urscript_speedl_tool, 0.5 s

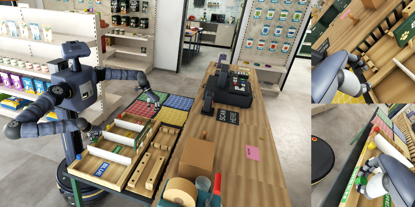R -359 865 1037, 3 100 1, 36 -2 93, 17, tips 14 30 124, 23 60 124, 6 65 125, -11 43 56, -22 42 51. L 18 751 1266, 0 100 0, -87 0 50, 30, tips 15 -24 125, 24 -69 126, 6 -69 126, -10 -40 66, -21 -39 60. Base. Camera 929, 3 49 87, 100 -5 0

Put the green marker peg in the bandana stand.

speedl(in_tool([0.000, 0.000, 0.001, 0.00, 0.00, 0.00]), a=5) # right
rq_move(192) # right
set_thumb([0.001, -0.034, 0.006]) # right
set_index([0.001, 0.011, 0.001]) # right
set_middle([0.000, 0.028, 0.008]) # right
set_ring([0.000, 0.000, 0.000]) # right
set_little([0.000, 0.000, 0.000]) # right
speedl(in_tool([0.000, 0.000, 0.000, 0.00, 0.00, 0.00]), a=5) # left
rq_move(177) # left
set_thumb([0.000, 0.000, 0.000]) # left
set_index([0.000, 0.000, 0.000]) # left
set_middle([0.000, 0.000, 0.000]) # left
set_ring([0.000, 0.000, 0.000]) # left
set_little([0.000, 0.000, 0.000]) # left
set_base([0.000, 0.000, 0.000])
